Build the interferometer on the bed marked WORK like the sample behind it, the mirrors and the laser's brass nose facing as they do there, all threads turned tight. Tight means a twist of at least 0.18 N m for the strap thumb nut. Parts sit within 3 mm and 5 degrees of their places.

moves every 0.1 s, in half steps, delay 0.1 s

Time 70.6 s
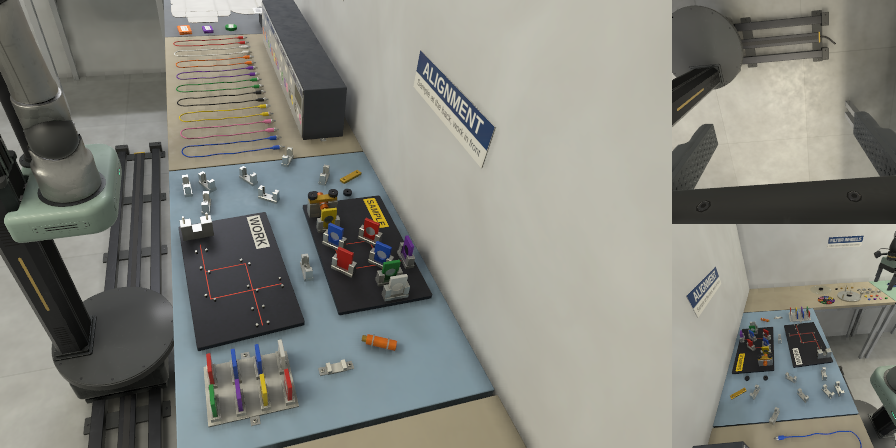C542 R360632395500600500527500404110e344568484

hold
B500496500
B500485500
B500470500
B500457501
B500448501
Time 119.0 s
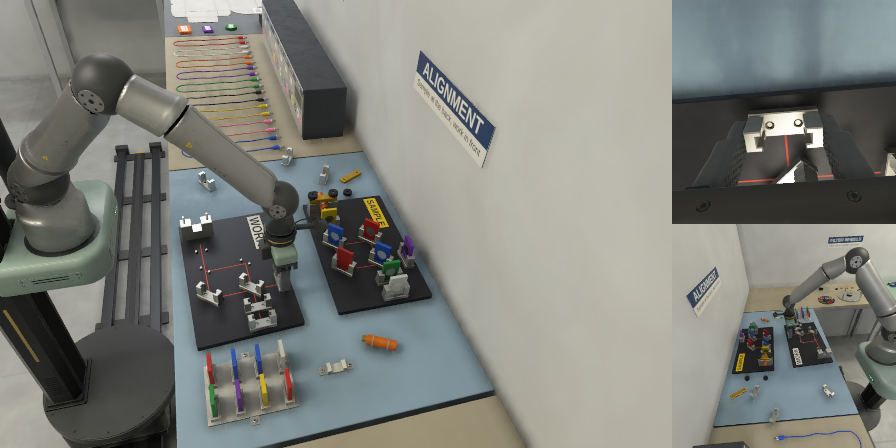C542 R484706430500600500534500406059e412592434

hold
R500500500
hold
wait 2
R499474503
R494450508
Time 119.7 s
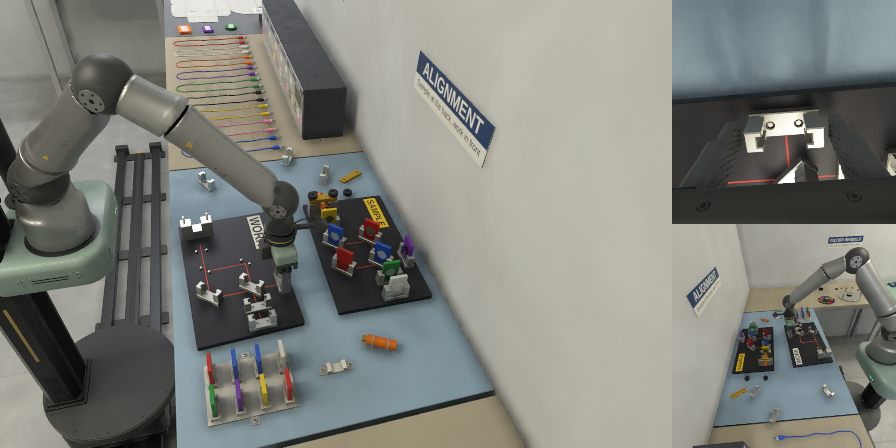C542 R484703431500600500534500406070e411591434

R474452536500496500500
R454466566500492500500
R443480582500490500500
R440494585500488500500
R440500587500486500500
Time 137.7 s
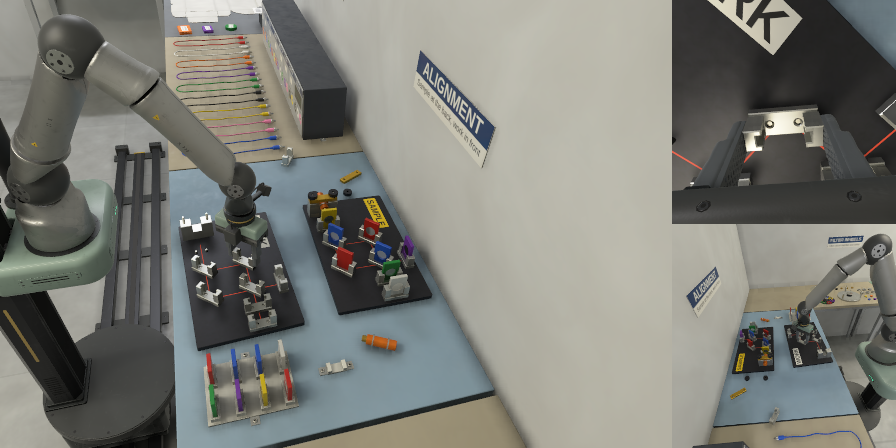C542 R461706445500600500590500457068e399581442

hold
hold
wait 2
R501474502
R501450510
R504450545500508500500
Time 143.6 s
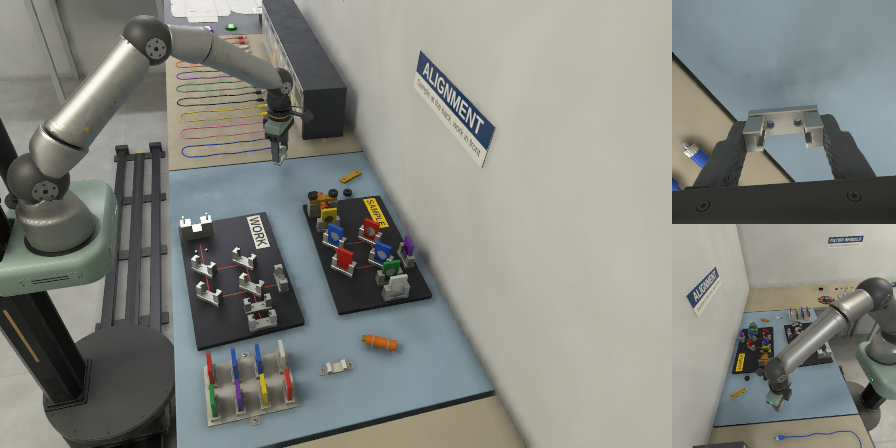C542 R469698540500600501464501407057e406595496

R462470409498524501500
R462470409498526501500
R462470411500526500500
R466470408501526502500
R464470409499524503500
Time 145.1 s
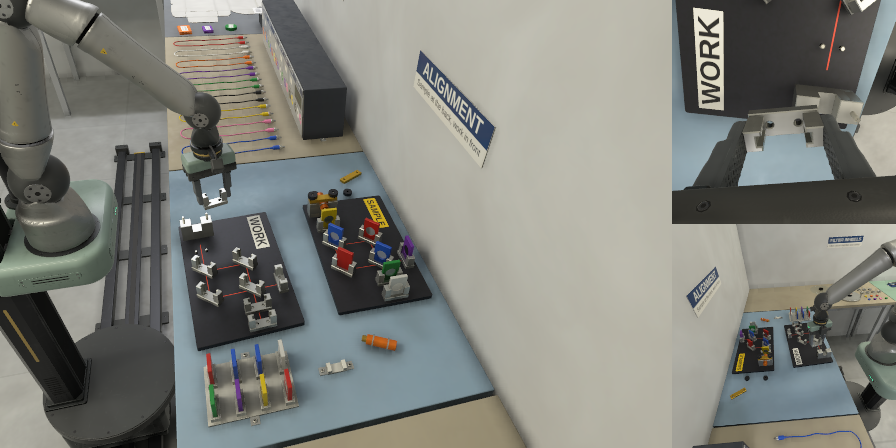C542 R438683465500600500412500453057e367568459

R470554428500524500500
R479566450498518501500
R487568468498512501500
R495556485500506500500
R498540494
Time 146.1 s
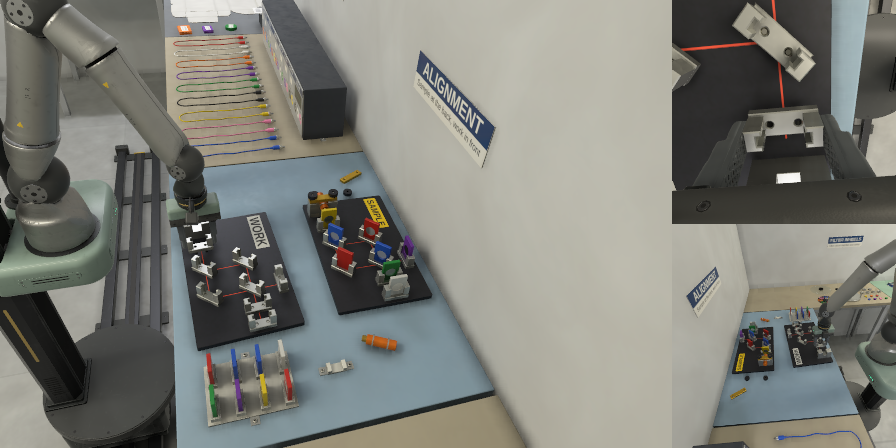C542 R433702452500600500406500467057e379571460

hold
R500500500
R500504500
R501508502
R501510502
R500510500
R500508500
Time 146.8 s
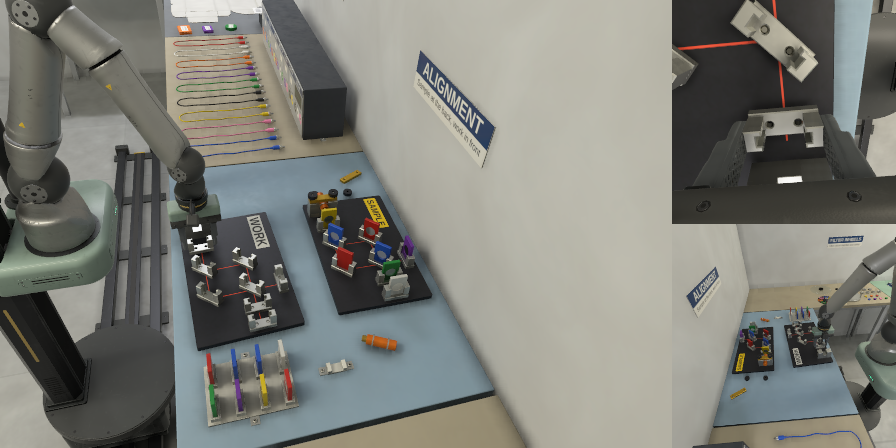C542 R433704452500600500406500467057e381572460

R500508500
R500510500
hold
R500502500
hold
hold
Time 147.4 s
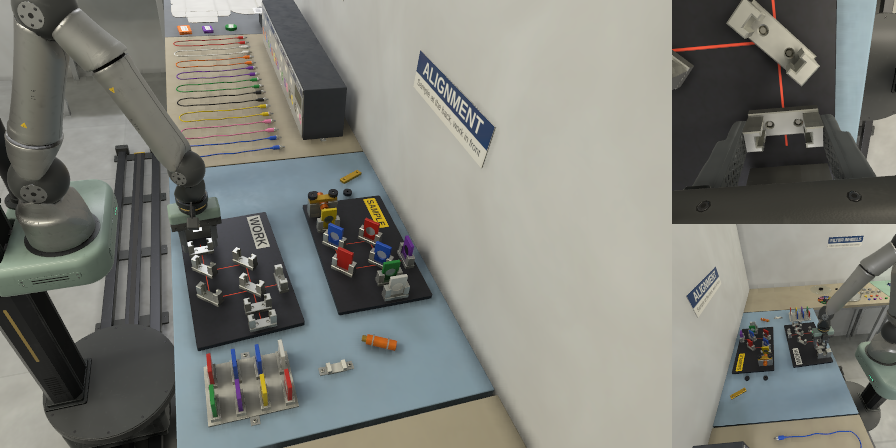C542 R433706452500600500406500466057e382572461

R500500500
hold
hold
hold
R500500500500500500513
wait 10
R501500497
hold
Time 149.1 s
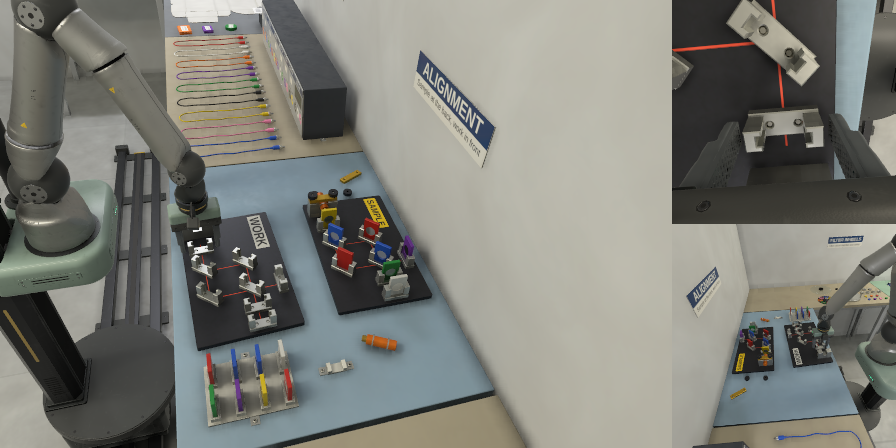C542 R433706452500600500406500466070e382572461

hold
hold
R500478500
R503454495
R517450467
R534460438500502500500
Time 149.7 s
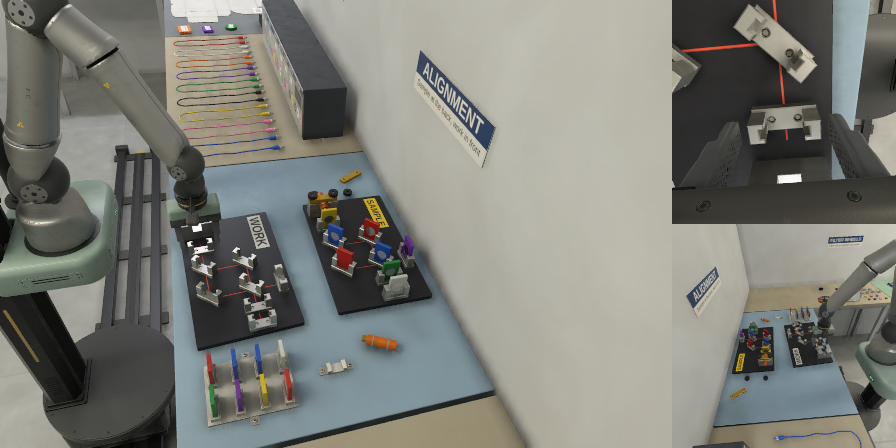C542 R434699451500600500406500466070e377570459

R545474418
R547486413498502501500
R549492412
R549494412500502500500
R548494410
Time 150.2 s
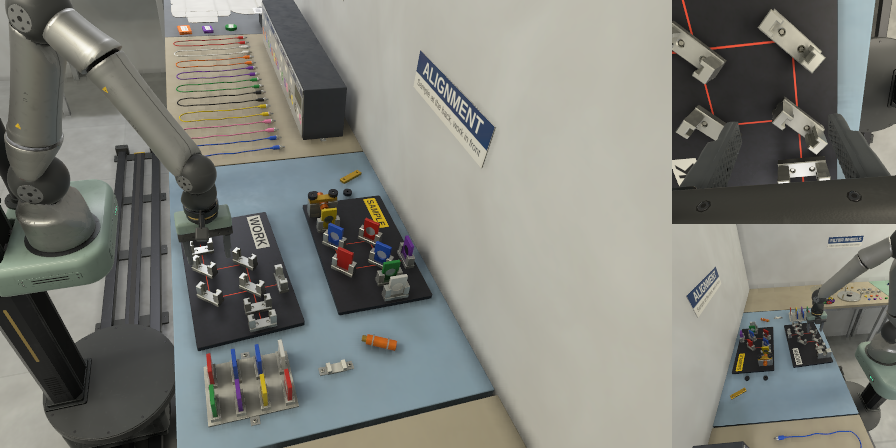C542 R446693428500600500405500468070e387574454

R548494410500502500500
R546494411
R547494413499502498500
R549492412
R548492410500502500500
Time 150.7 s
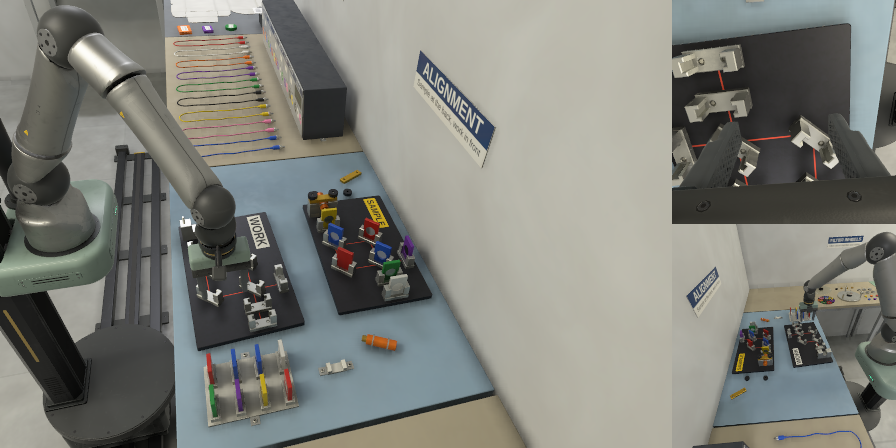C542 R461691400500600500405500470070e400582444

R548494410498502501500
R549494412
R547494413499502498500
R546494411499504498500
R547498413
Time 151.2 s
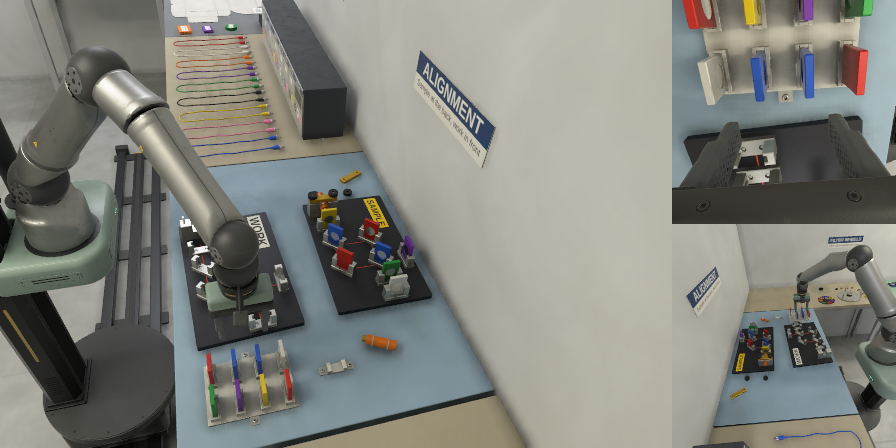C542 R473690377500600500404500472070e413595431

R545504420
R534512438
R521518461
R509514482
hold
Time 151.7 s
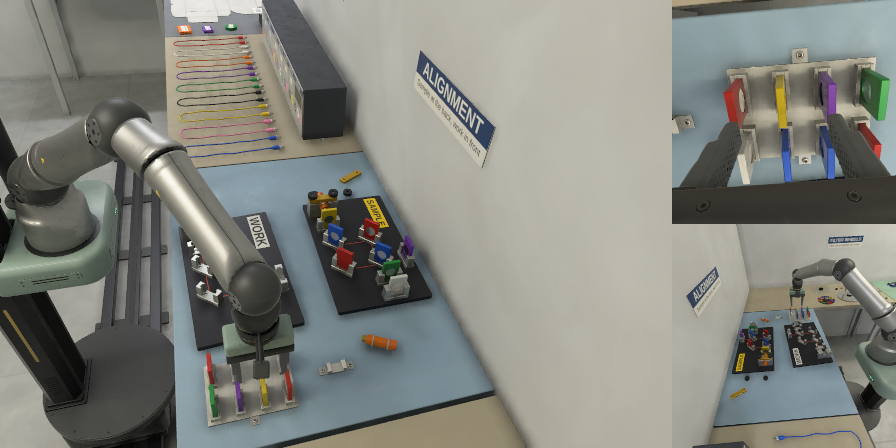C542 R482693360500600500404500472070e420607421

R500500500
hold
R500500500500500500460
R500500500500500500460
R500500500500500500460
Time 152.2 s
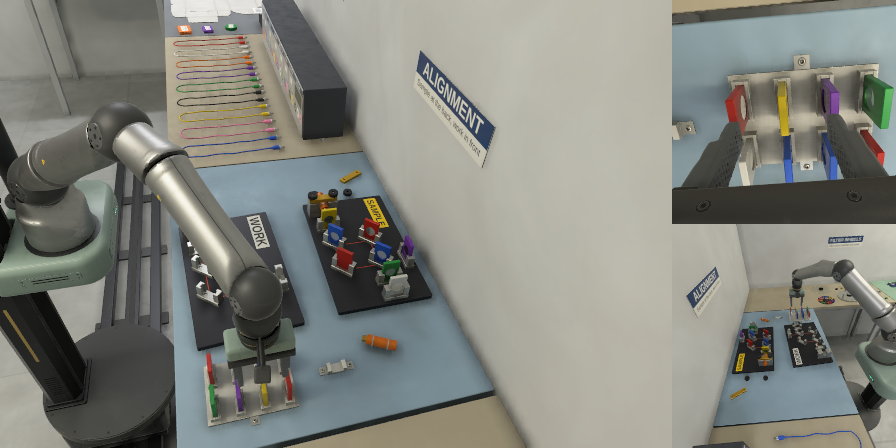C542 R482692360500600500404500472037e420607421

R500500500500502500485
hold
hold
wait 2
R500516500
R500532500
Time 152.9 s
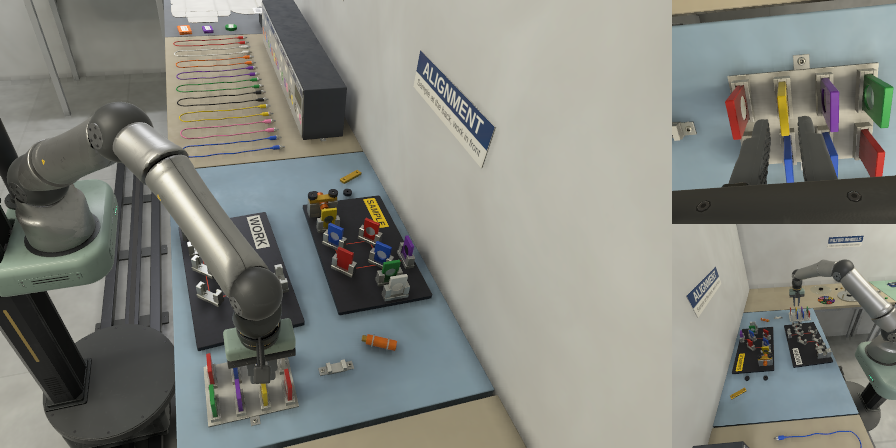C542 R482694360500600500404500473022e420607421

R500538500
R500534500
R500526500
R500518500
hold
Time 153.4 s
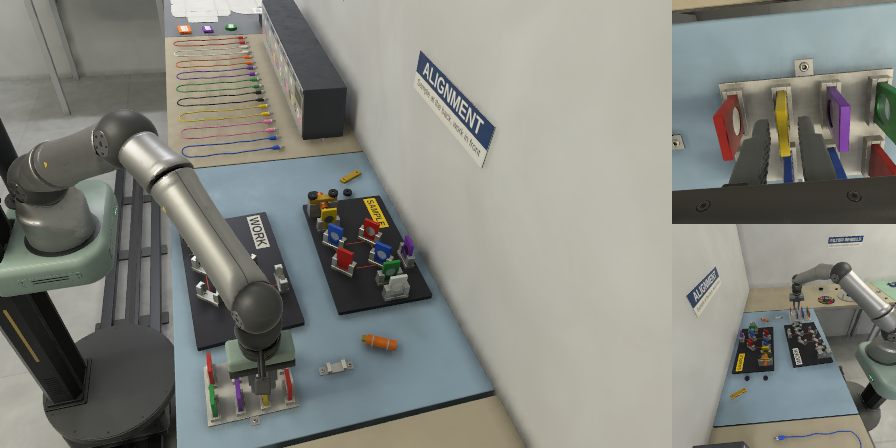C542 R482702360500600500404500473022e422610420

R500502500
hold
hold
R500500500500500500478
hold
hold
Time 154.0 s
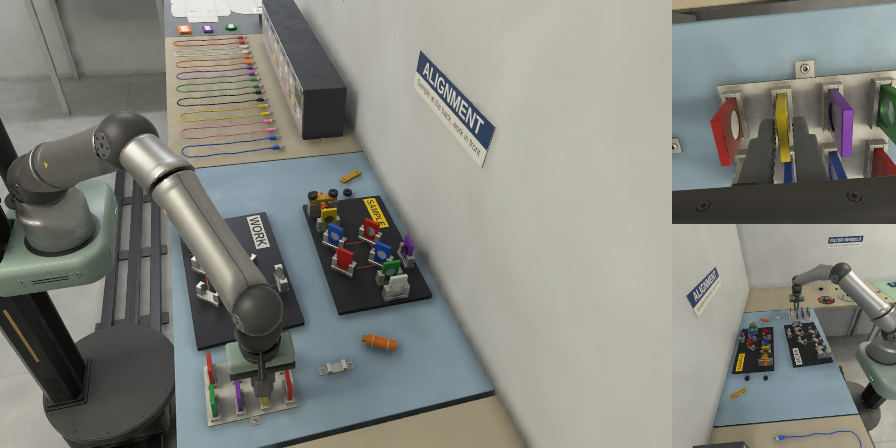C542 R482702360500600500404500473007e422610420

hold
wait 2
R500474500
R501446502
R498422507
R492414515500496500500
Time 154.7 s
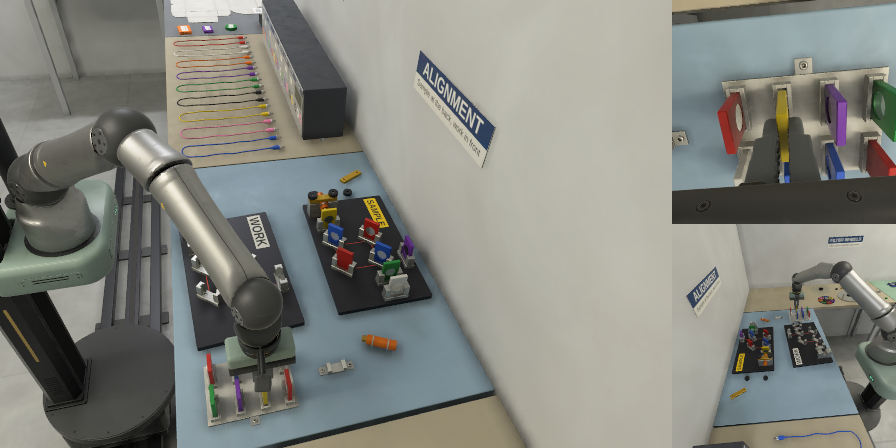C542 R482694361500600500404500473007e419606421

R475434544500486500500
R461462572501472502500
R455484587501460502500
R452498590500452500500
R450504590500450500500
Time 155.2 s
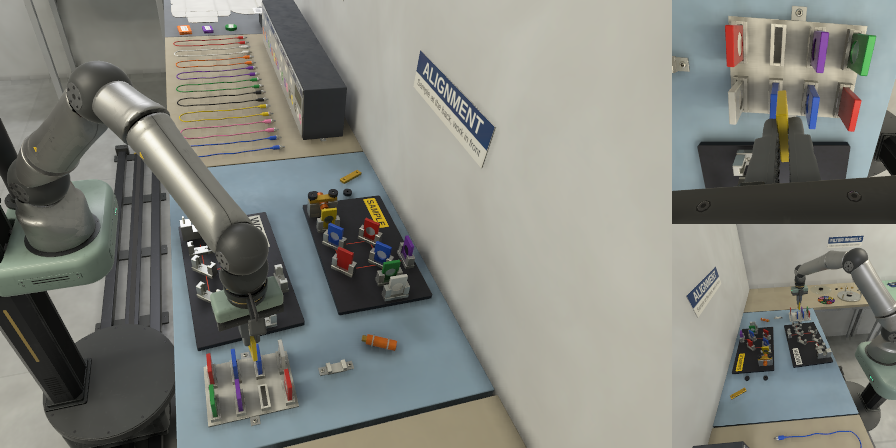C542 R472682380501600499416500446007e407589433

R450504590500448500500
R452504590501448502500
R452502590501450502500
R452504590500450500500
R451504588500448500500
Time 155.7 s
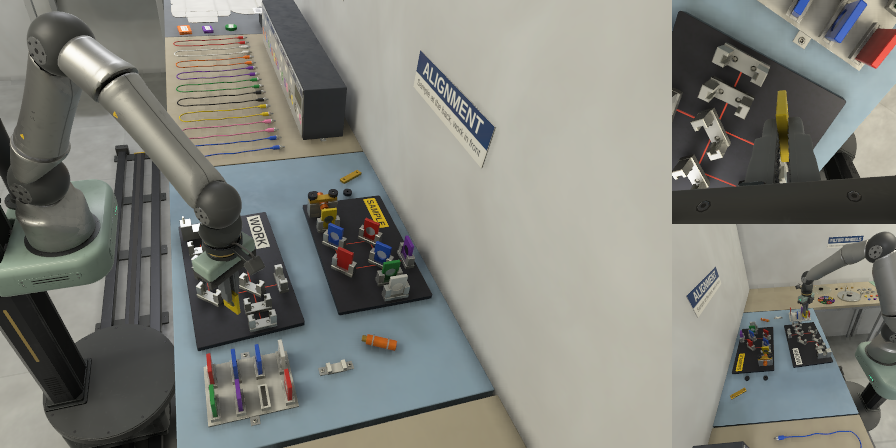C542 R458683405501600499452500412007e391577444

R452502590501448502500
R452504590501450502500
R452504590500450500500
R452504590502450499500
R452504590502450499500
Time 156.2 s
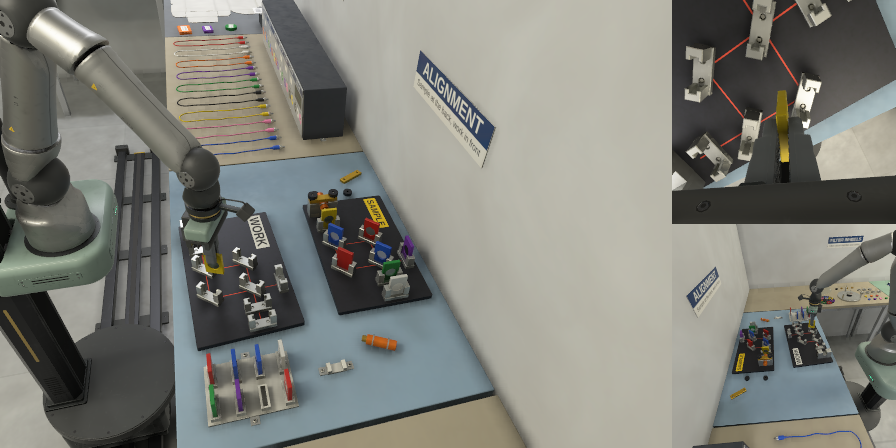C542 R444685431501600500500500400007e375570451

R453504587500450500500
R457508580501460502500
R463512567501472502500
R475518546500484500500
R486520528
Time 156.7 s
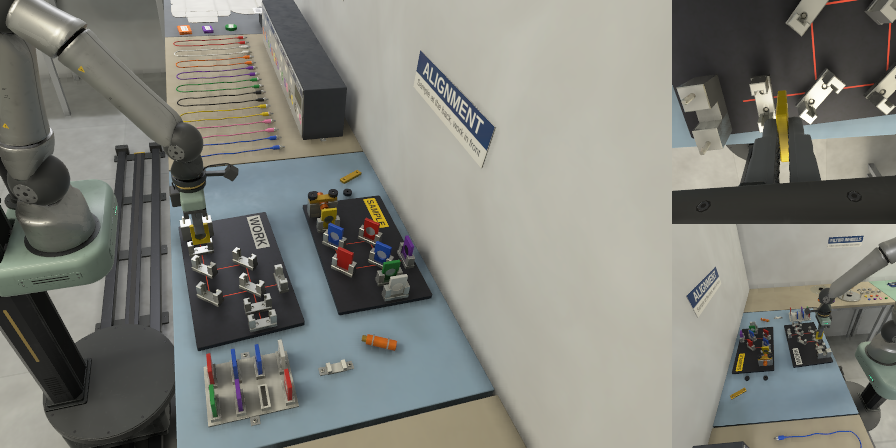C542 R434687450501600500532500405007e366568455

R494514513
hold
hold
hold
R500502500
R500506500
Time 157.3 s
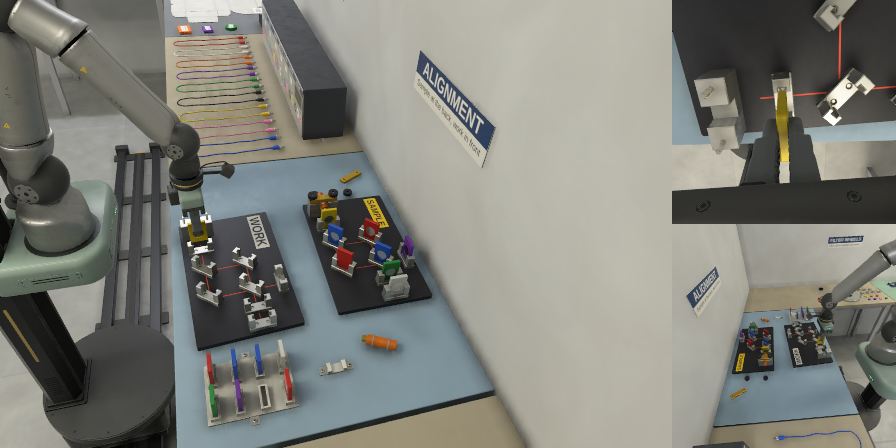C542 R433690452501600500533500406007e367568455

R500508500
R500508500
R500510500
R500510500
R500508500
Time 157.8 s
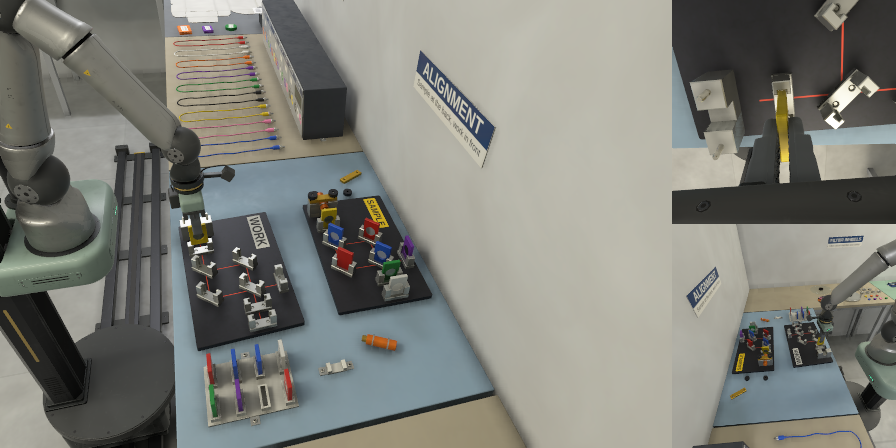C542 R433692452501600500533500406007e369569455

R500508500
R500508500
R500510500
R500510500
R500508500
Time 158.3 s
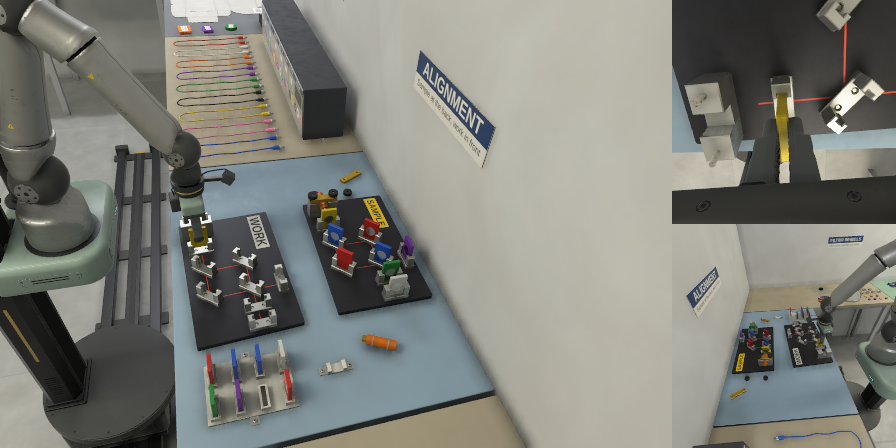C542 R433695452501600500533500406007e371569455

R500508500
R500510500
R500510500
R500508500
R500506500
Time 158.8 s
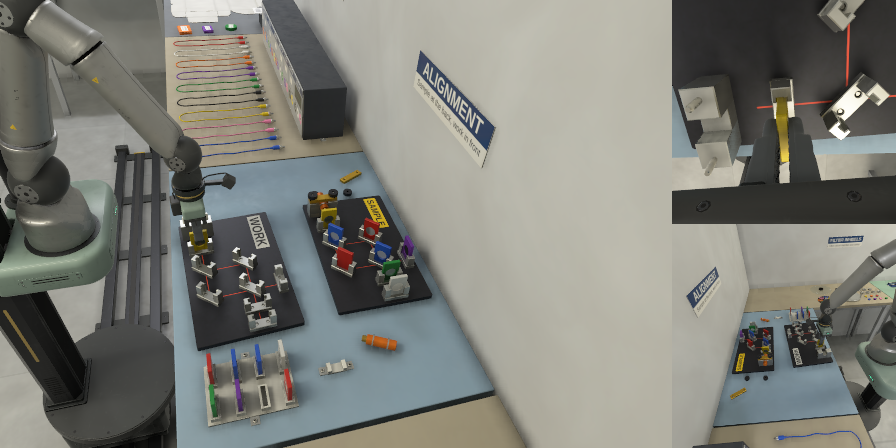C542 R433697452501600500533500406007e374570455

hold
hold
R498502501500498500515
hold
hold
hold
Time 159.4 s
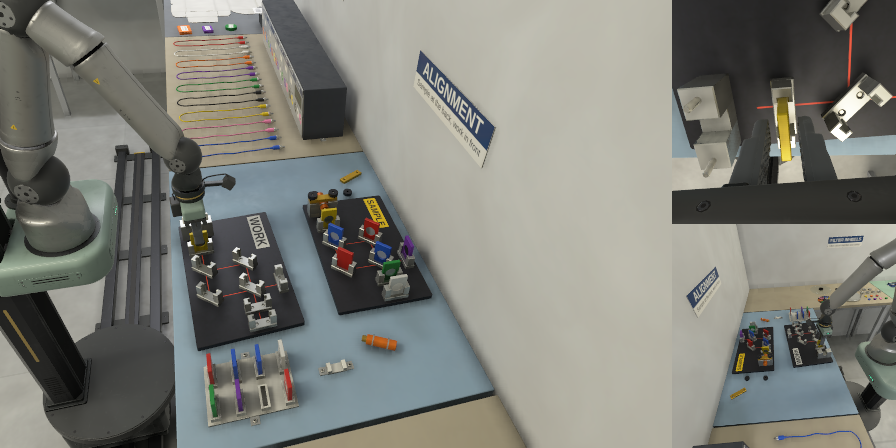C542 R433698452501600500534500406022e374570455

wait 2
R501474497
R504450488500504500500
R517452456500520500500
R534468424500538500500
R541484408501552502500
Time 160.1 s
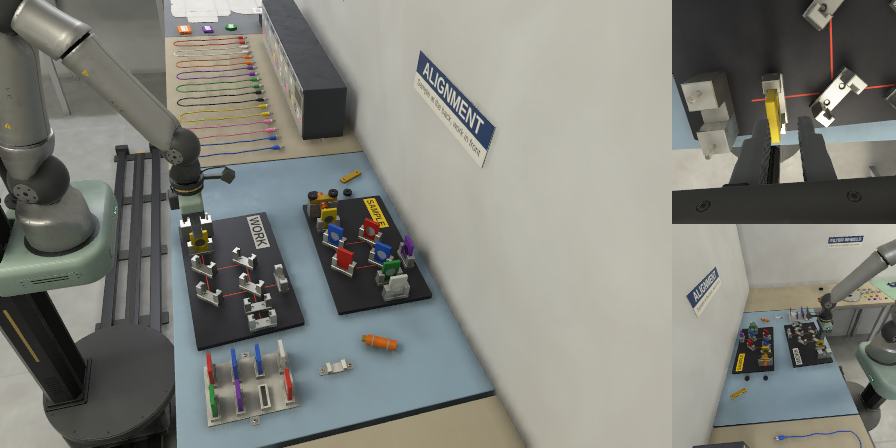C542 R437688443501600500519500402022e370569454

R542496404500560500500
R542502404500562500500
R540500405500562500500
R542500404498562501500
R543502406500562500500
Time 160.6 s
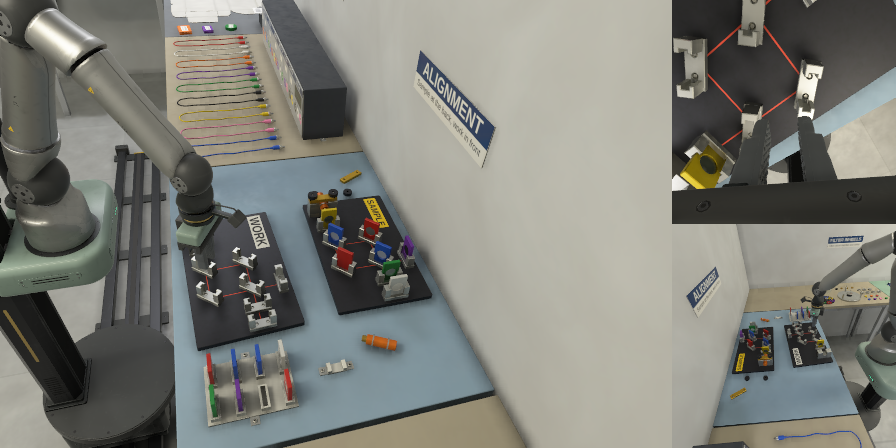C542 R447688419501600500466500406022e384573447

R541502407500562500500
R540502405500562500500
R542502404500562500500
R540502405498562501500
R541504407498560501500
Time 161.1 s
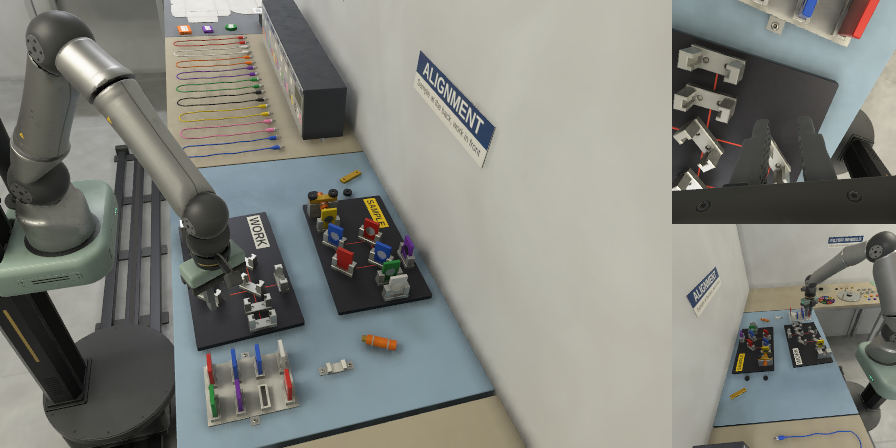C542 R459688389499600500415500448022e400583438

R540508411499552498500
R531518433499532498500
R517522456499514498500
R508516480
hold
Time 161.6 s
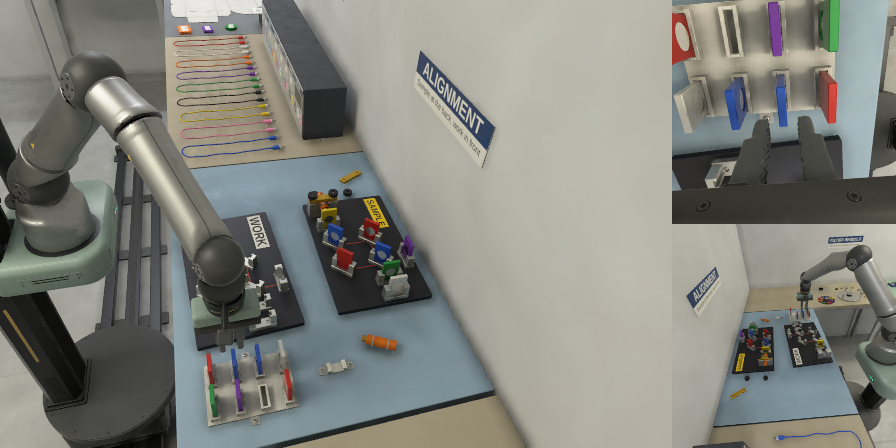C542 R466692373500600500404500473022e410592430

hold
R501500502500500500500
R500502500
R501516502
R501530502
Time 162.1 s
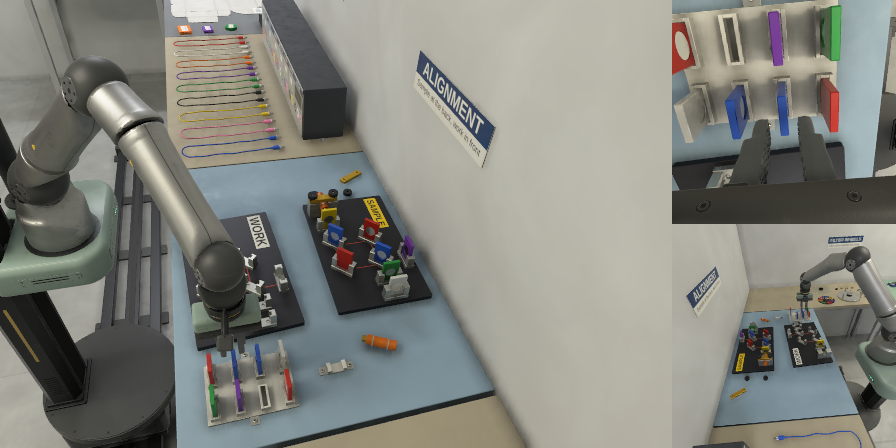C542 R466694373500600500404500473022e410593430

R502536499498500501500
R500536500
R500528500
R500516500
R500508500
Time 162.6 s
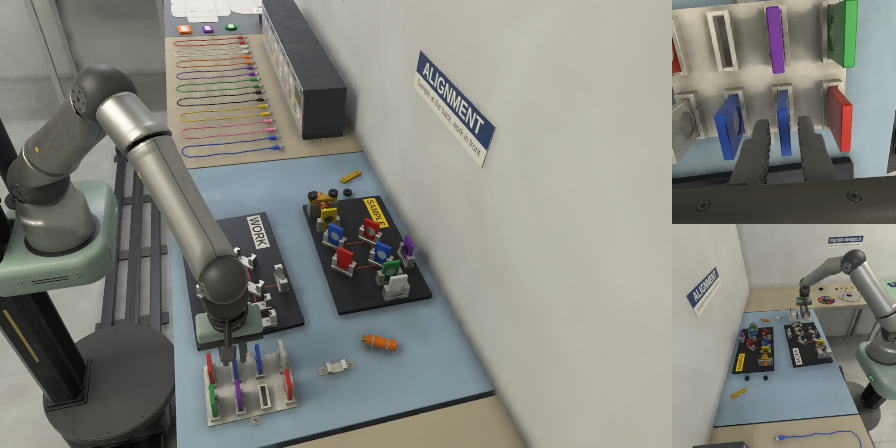C542 R466702373500600499404500473022e413596429

hold
hold
hold
R498500501500500500478
hold
R500498500
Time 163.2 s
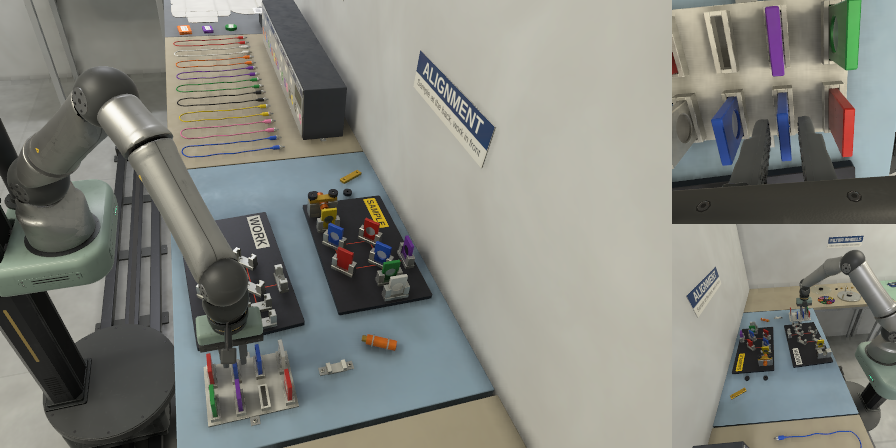C542 R466702373500600499404500473007e413596429

hold
hold
hold
R501478502
R496454508500498500500
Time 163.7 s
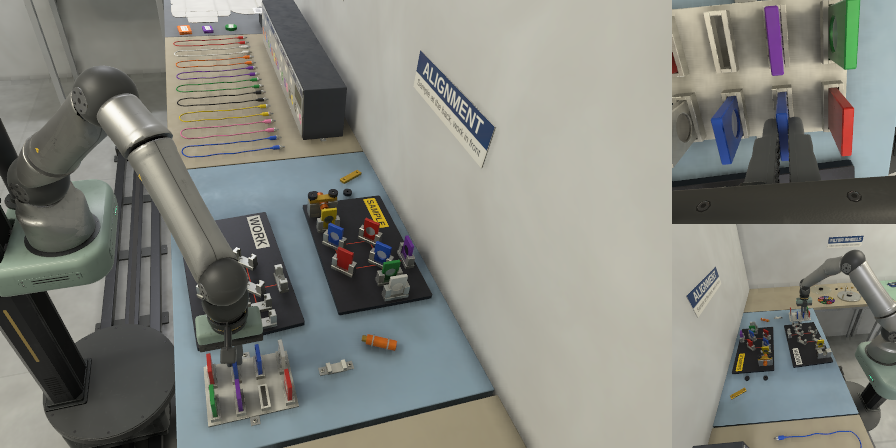C542 R466700374500600500404500473007e413595430

R487442530500488500500
R475444552500478500500
R468456569500470500500
R465474579500468500500
R464486581500466500500
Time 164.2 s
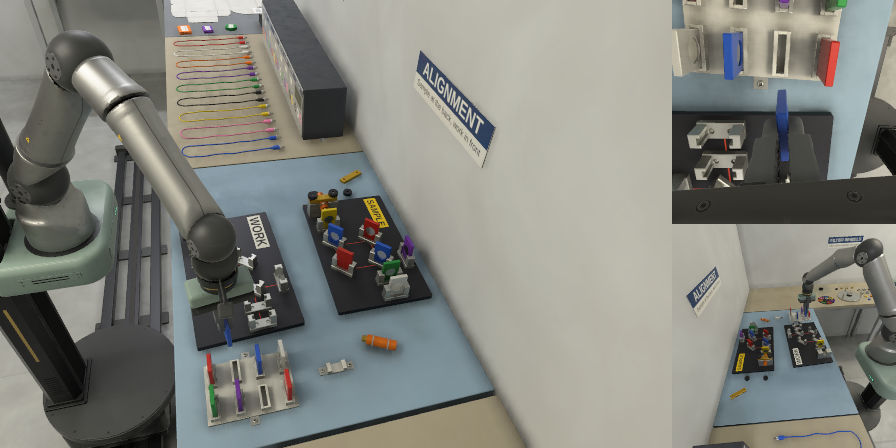C542 R459687391501600499414500450007e400582439

R464492581500466500500
R462494582501468502500
R462496584501466502500
R464498583500466500500
R462498582500468500500
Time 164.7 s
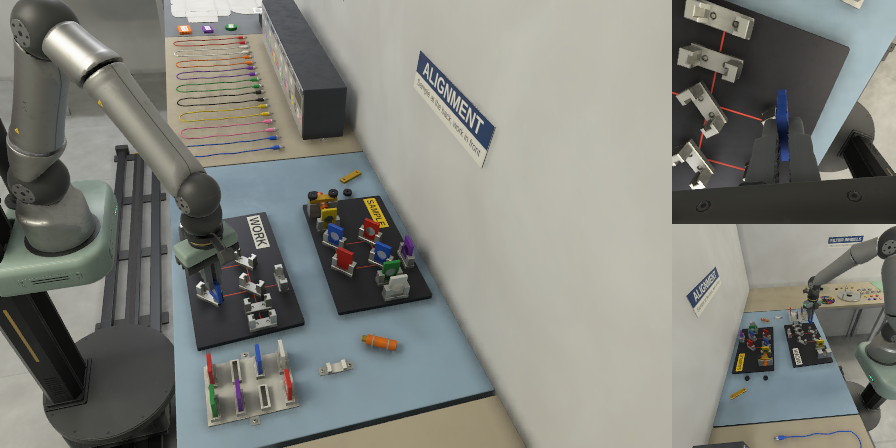C542 R448686414501600499434500425007e385574448

R462496582500468500500
R464498581502468499500
R468504576503472501500
R471508564501478502500
R480514547500486500500
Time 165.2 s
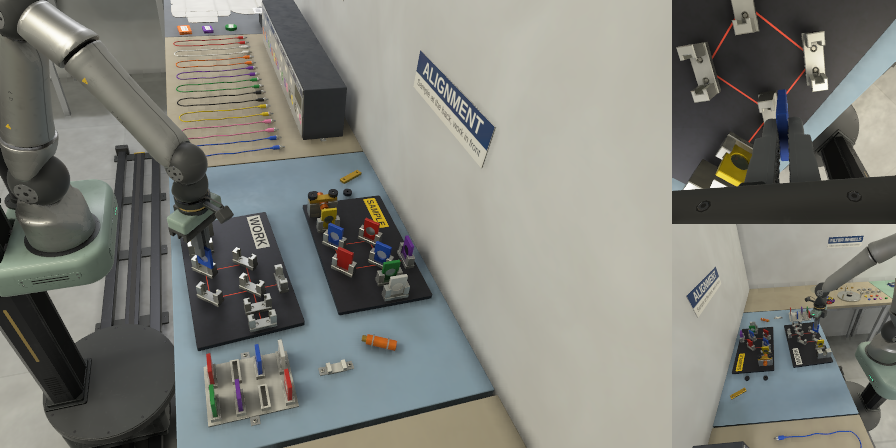C542 R440687433501600499455500411007e373570453

R488518527
R496512512
hold
R500500500
hold
